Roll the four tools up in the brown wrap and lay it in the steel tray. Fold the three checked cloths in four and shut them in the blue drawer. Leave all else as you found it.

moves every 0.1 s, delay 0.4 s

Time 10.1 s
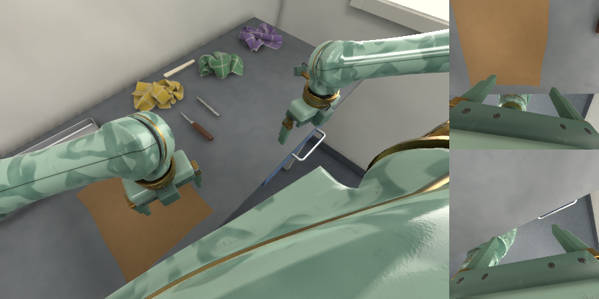C559 R552616332500600499586500550110e616536310 L472611287500600500586500551110e405564262 E469559

hold
E509499
E533495
E567490
E601485
E625482
E635481
E629482
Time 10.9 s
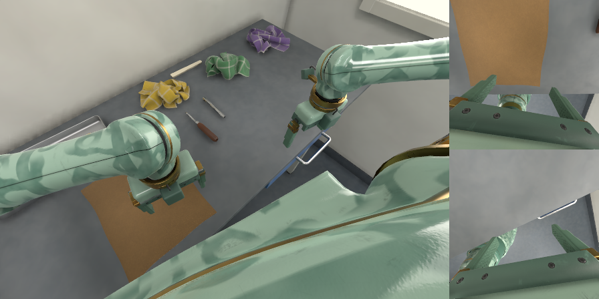C559 R559616329500600499589500545110e621536302 L475611289500600500589500545110e407564268 E473559

E607485
E571490
hold
hold
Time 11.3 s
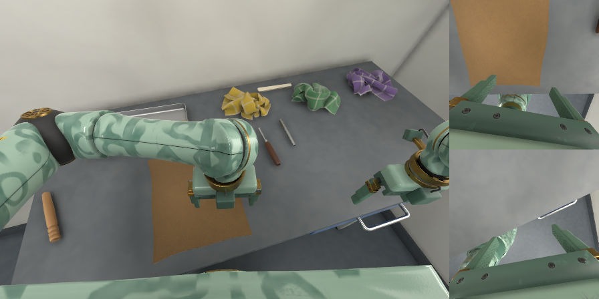C554 R597618288499600499600500496110e639537234 L505612293500600500600500496110e435566308 E502555

hold
hold
hold
hold
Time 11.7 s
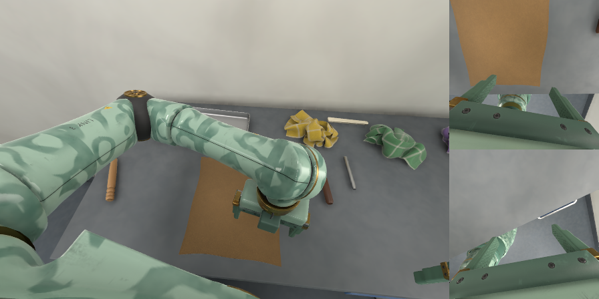C552 R609618256499600499594500466110e633538192 L523613288500600500594500466110e461566324 E519552

hold
B500499507
B500496522
B500493540
R500500500 L500500500 B500490554
B501489561
B501490560
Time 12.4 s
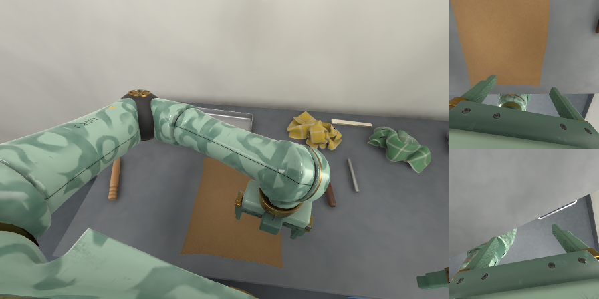C552 R609618255499600500594501465110e633538191 L523613288500600500594500466110e462566324 E520552

B500492549
B500494532
B500497514
hold
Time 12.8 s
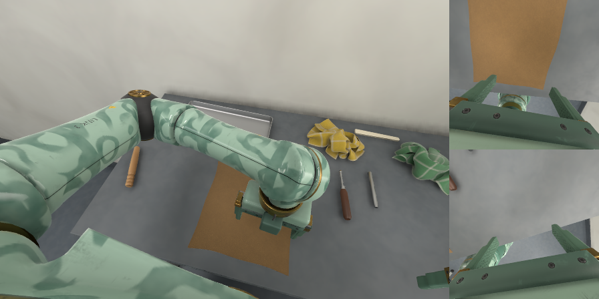C552 R609618254499600499594501465110e633538191 L523613288500600500594500466110e461566324 E520552

hold
hold
L484500512500498500495
L468500524500497500490
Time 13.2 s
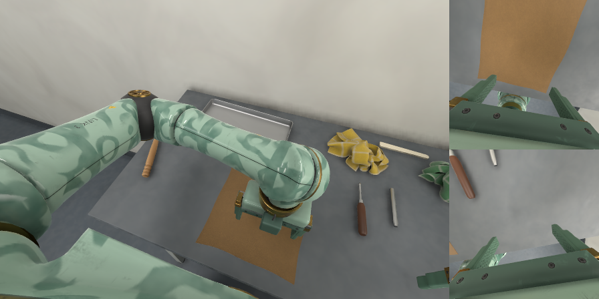C552 R609618254499600499594500465110e633538191 L523613288500600500594500466110e461566324 E520552

L458499530500496500500e447500506
L458499530500496500495e447501501
L460500529500496500500e448499498
L460500530500496501495e448497495
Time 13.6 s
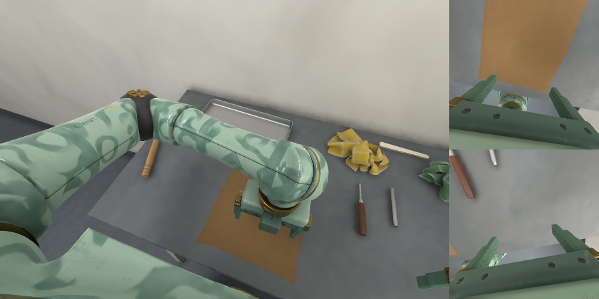C552 R609619254499600499594501465110e632538191 L521613290500600500594500466105e459566325 E520552

L460500530500496501500
L460500530500495500495
L460500529500495500500
L460500530500496501495
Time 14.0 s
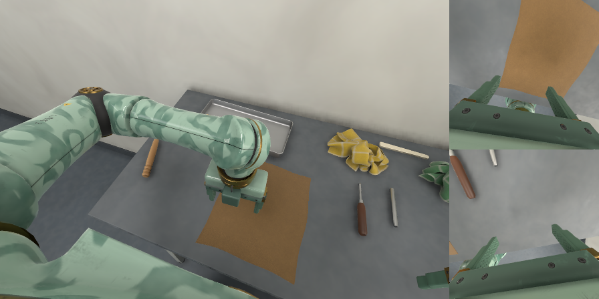C552 R609619254499600500594501465110e633538191 L504613302501600500596499472095e437566326 E520552

L460500530500496501500e460494482
L460500530500496500495
L459500530501496500500
L460500530501496501495
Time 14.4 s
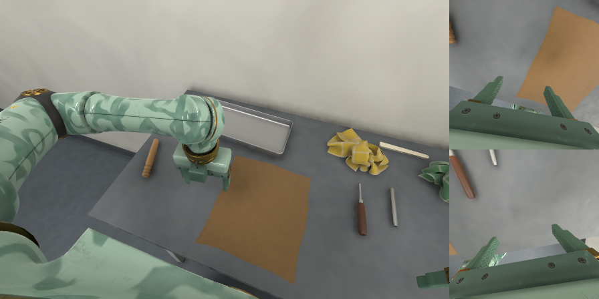C552 R609619254499600499594501465110e633538191 L488613315501600500598499478085e416564322 E520552

L460500529500496501500
L460500530500496500495
L460500530500495500500
L460500530501495500495
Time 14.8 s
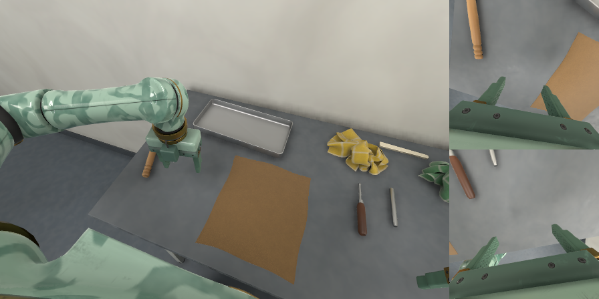C552 R609619255499600499594501465110e633538191 L471613327501600500599499483075e400560314 E520552

L460500529501496500500
L462499528501496501500
L476499517
L491500507
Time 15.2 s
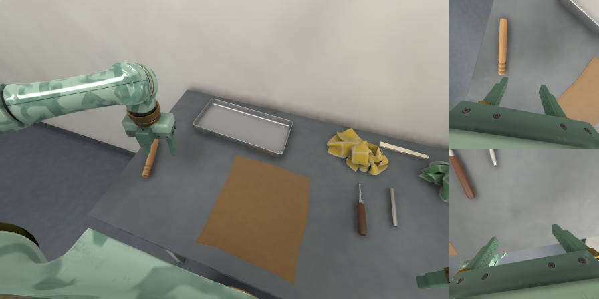C552 R609619255499600499594501465110e633538191 L454613340500600499599499489065e390555307 E520552

L499500501500500500500
hold
hold
E498500
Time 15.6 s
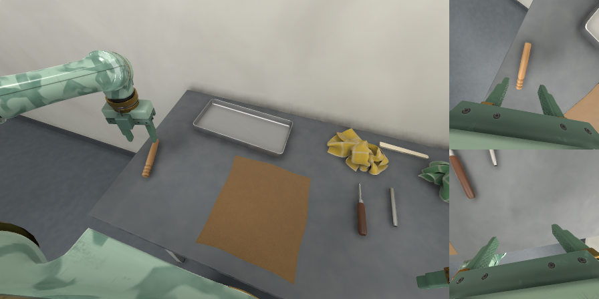C552 R609619254499600499594500465110e633538191 L440613350500600500600500495060e385552303 E520552

E482503
E455507
E430511
E423511
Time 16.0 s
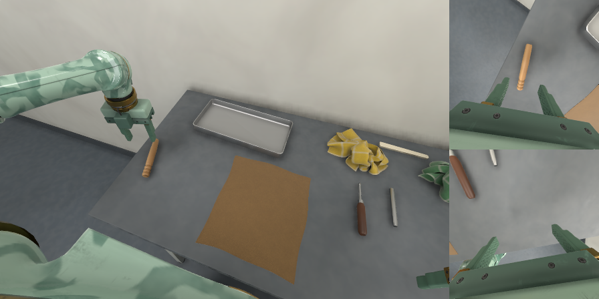C552 R609619255499600499594500465110e633538191 L439613351500600500600500495060e385552303 E520552

E440509
hold
hold
hold
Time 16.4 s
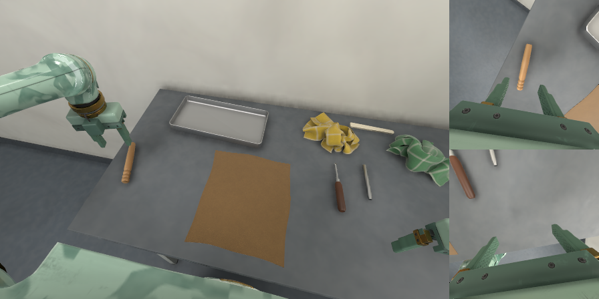C553 R603618274499600499598500483110e638538216 L419612338500600500599500513060e374552282 E509554

hold
hold
hold
R498501518500501500487 L501504499
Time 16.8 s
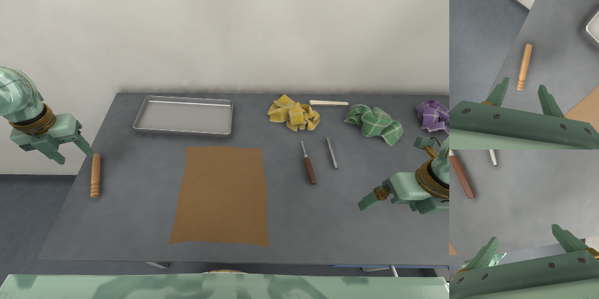C555 R595618291499600499600500499110e639537239 L403612324500600500596500529060e368552261 E500555

R496502537500501500474 L501509499500500500497
R494503546500502500500 L501511500
R494502547500502500487 L500510500
R493502546 L499511499
R493502546501501499487 L499511498500500500497
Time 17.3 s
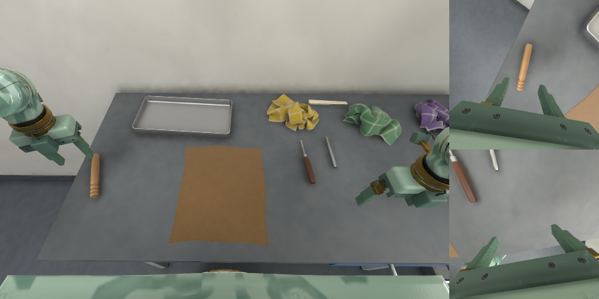C555 R595618296499600499600501498092e639542240 L403613324500600500596500529060e368552261 E500555

R494502547 L500511499
R494502547501502499487 L501511499
R494502547 L500511499
R494503544501501500500 L500510499
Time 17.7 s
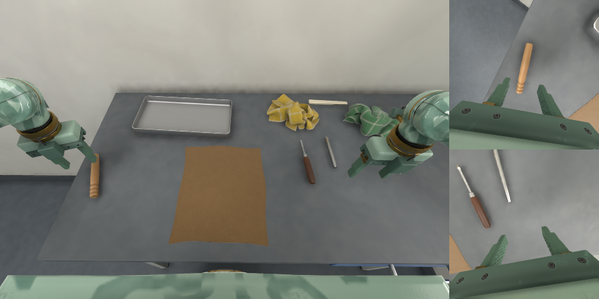C555 R592619315499600499600501497059e631566251 L403618324500600500596500529054e369553261 E500555

R496510533 L500510499
R498518520501501500495 L500511499500499500496
R499522513e484515506 L501511499
R499521511501500499500 L500509499
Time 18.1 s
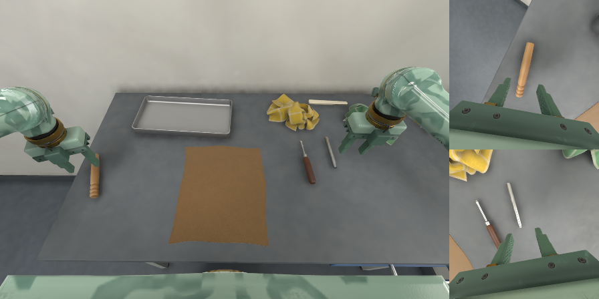C555 R590620334500600499600500495045e621573267 L403622323500600500596500529054e369555261 E500555

R499513507 L500506499
R499505503
hold
hold
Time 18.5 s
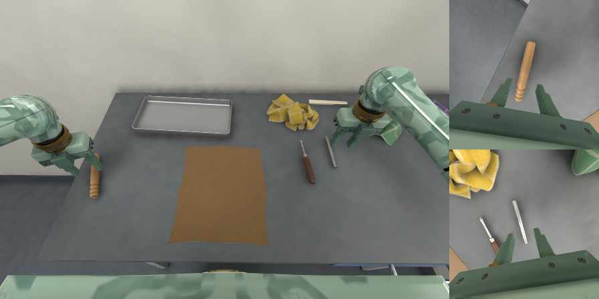C555 R589627343499600499600501494040e613578275 L403627323500600500595500530050e370557261 E500555

hold
hold
hold
hold
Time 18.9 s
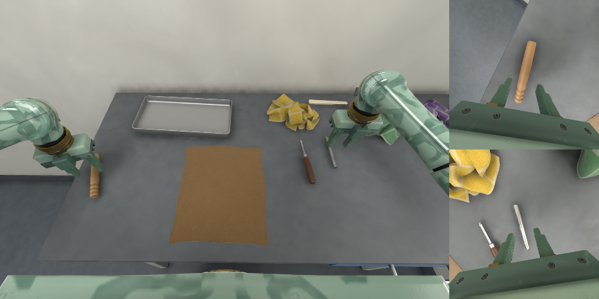C555 R589630345500600500600500494040e610580276 L403628323500600500595500530050e370558261 E500555

L500499499
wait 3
R498512500500500500494 L498513499501500500496
R495522500 L497525499
R495521499 L498523500
R498511500 L500513500
R500507499 L500508499500500500500
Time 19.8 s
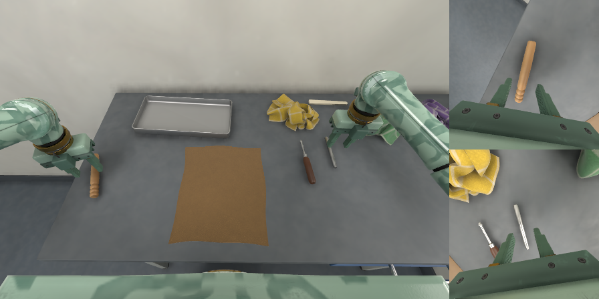C555 R589630345500600500600500494036e610580275 L403628323500600500595500530050e370557261 E500555

R501506499 L500507499
R500504500 L500504500
hold
hold
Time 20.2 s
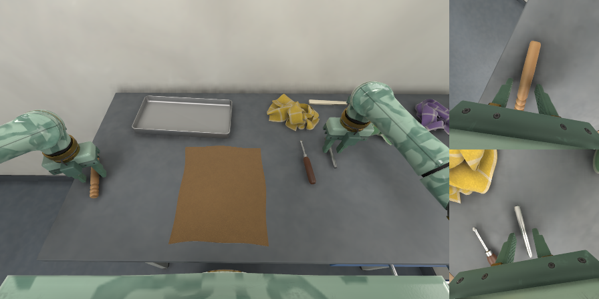C555 R587637345500600500600500494034e608583275 L402637323500600500595500530046e371561261 E500555

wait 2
R500500499500500500494 L500500500500500500494
hold
R500500500500500500494 L500499500500500500494
R500499500
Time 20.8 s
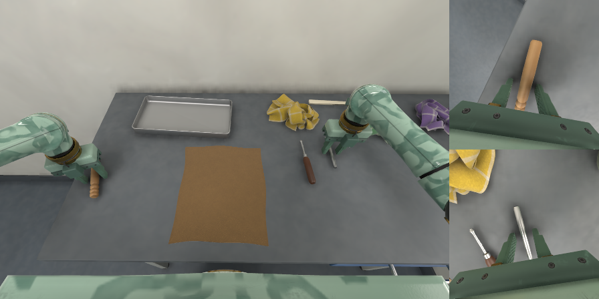C555 R587639345500600500600500494034e607583275 L402638323500600500595500530046e371562261 E500555

R500499500500500500494 L500499500500500500494
L500500499
R500500499500500500494 L500500499500500500494
hold
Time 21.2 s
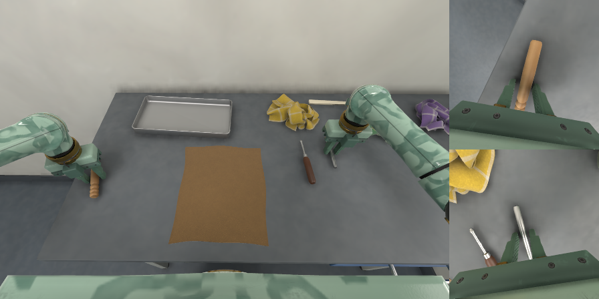C555 R587639345500600500600500494022e607583275 L402638323500600500595500530036e371562261 E500555

R500500500500500500496 L500500500500500500494
hold
L500499500500500500494
hold
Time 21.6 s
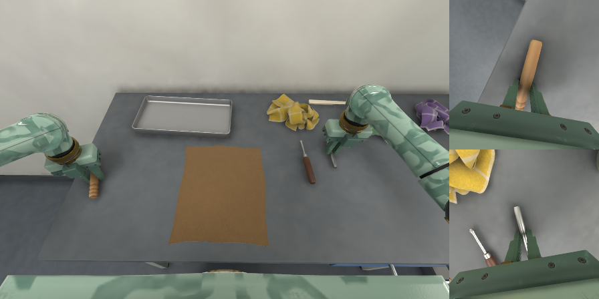C555 R587639345500600500600500494012e607583275 L402638323500600500595500530024e371562261 E500555

hold
R498482498 L501484499500502500500
R494466496500499500500 L502471498500504500500
R484464493500492500500 L504470498500510500500
R474475489500485501500 L505480498500516500500
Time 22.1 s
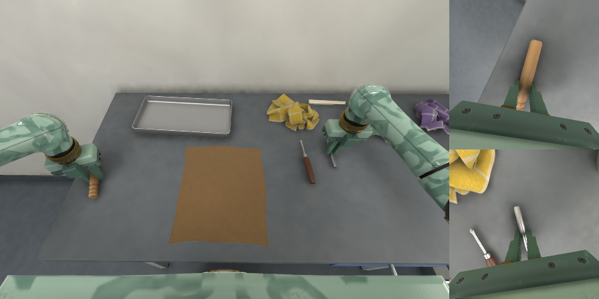C555 R587639345500600500600500494011e607583275 L402638323500600500595500530021e371562261 E500555

R467487487499481500500 L508487498500520500500
R464494486499480500500 L510490497500520500500
R463497485500480500500e490508503 L513493496500520500500
R463498485500480501500 L514495496500520500500
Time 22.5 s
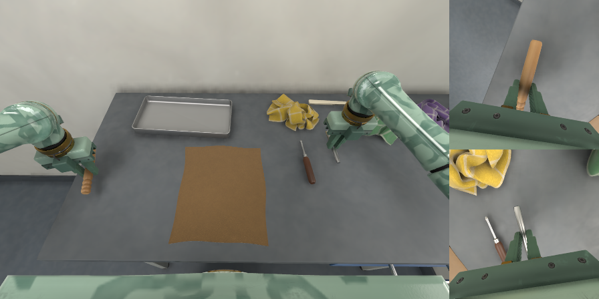C555 R583628343501600501600499502011e610580276 L404629322500600500598500520021e369558261 E500555

R463499485499480500500 L515497496500520500500
R462500485499480500500 L515498497500520500500
R463500485500481500500 L515499497499519500500
R463500485500481500500 L515498496500519500500
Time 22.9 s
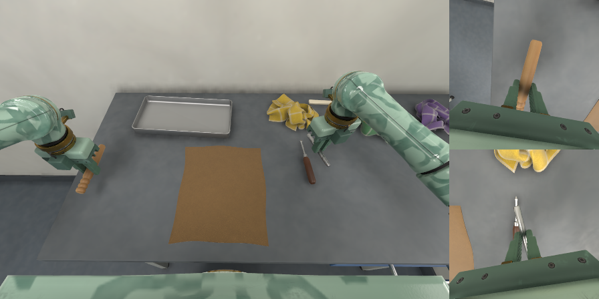C555 R568625337500600501596499530011e608581276 L408625321500600500600500491021e370557261 E500555

R463499485500480500500e482508507 L515498496500520500500
R463499485500480500500e480509507 L515499496500520500500
R463500485499481501500 L515500496500520499500
R463500485499481501500 L514499497500519500500
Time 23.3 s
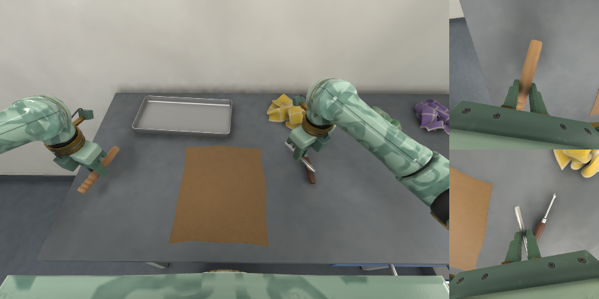C555 R553625331501600500583499555011e603583279 L414624320500600500593500463021e371559263 E500555

R463499485500481500500 L515499497500520500500
R463499485500480500500 L516499496500520500500
R463499485500480500500e474507507 L515499496500520500500
R463500485500481500500 L515499497500519500500
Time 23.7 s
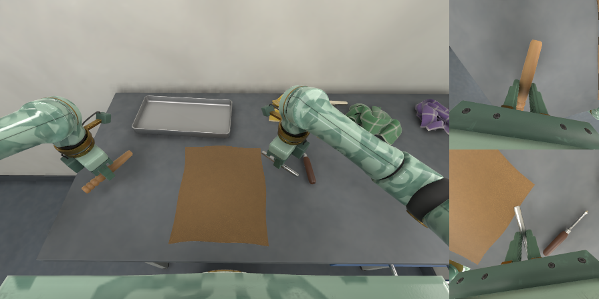C555 R537625325500600500564500576011e595586282 L420624318500600500578500438021e372560265 E500555

R463500485500481501500 L515500497500519500500
R463500486500481501500e476497510 L515500496500520499500
R464501485500480500500 L515499496500520499500
R464503485500481500500 L514499496500520500500
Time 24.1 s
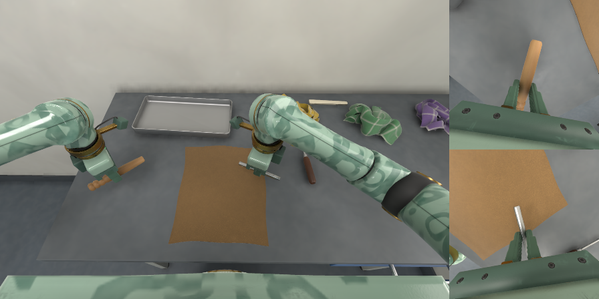C555 R522625319500600500540500592011e586588286 L427624317500600500557500418021e374562267 E500555

R468513486500487501500 L515499496501520500500
R474522489500493501500 L515499497501520500500
R485528493 L515500497500519500500
R495527498 L514500497500518500500
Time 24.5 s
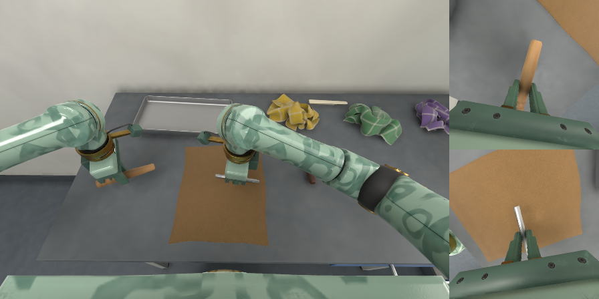C555 R507626313501600500513500599011e575588290 L433624316500600500532500405021e377565270 E500555

R500518500e497511487 L510500497500512500500
R501507500
L500499499
hold
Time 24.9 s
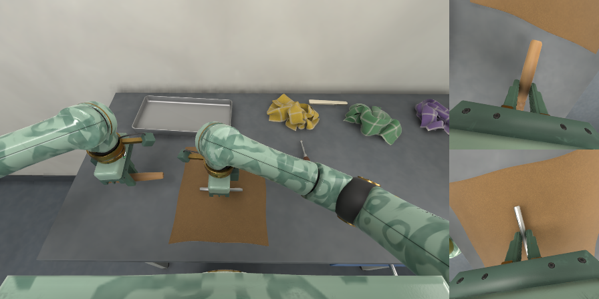C555 R497635309500600500503500600011e565594286 L439624315500600500504500400021e379567273 E500555

R501501499500500499510
R501501499500500499508
hold
hold
